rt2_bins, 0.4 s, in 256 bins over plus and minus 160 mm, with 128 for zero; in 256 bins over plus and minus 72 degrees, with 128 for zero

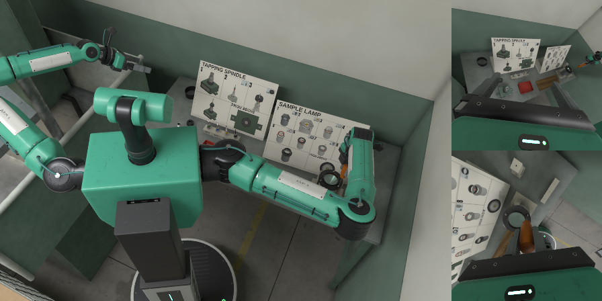R 167 -726 1080, 1 -1 -100, -98 -18 -1, 25. L 562 43 1345, 23 -78 -58, -85 -45 27, 110. Base. Camera -562 -188 2283, 59 -5 -81, -9 -100 -1

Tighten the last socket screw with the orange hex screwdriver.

0 129 128 128 127 128 44 255 128 128 128 128 128 128 0 128 128 128
